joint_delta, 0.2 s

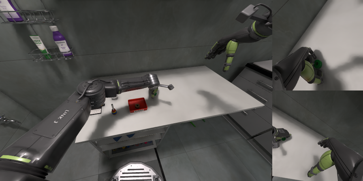R joints 101 66 -59 99 -99 98 -151, 474 -365 306, 0 0 -100, 100 0 0, 96, tips 15 -12 123, 21 106 124, 4 106 125, -13 107 122, -28 104 102. L joints 84 -7 -98 59 58 -57 57, 578 -149 0, 0 1 -100, -93 36 0, 29, tips 16 -16 107, 16 -77 108, 6 -44 74, -10 -40 66, -21 -39 60. Torso joints 304. Camera 105 -5 494, 72 -1 -69, -2 -100 0

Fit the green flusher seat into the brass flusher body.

L500500500500500500500483t502487499i502512500m500500500r499500500l500501500
